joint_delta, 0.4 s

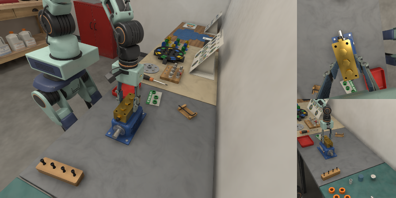R joints 11 25 -7 116 5 40 -110, 444 -118 128, 0 1 -100, -100 0 0, 56. Torso joints 389. Base. Camera 651 -516 541, -22 73 -64, 92 37 10

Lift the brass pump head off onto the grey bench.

R500500500500500500500489 B500500500
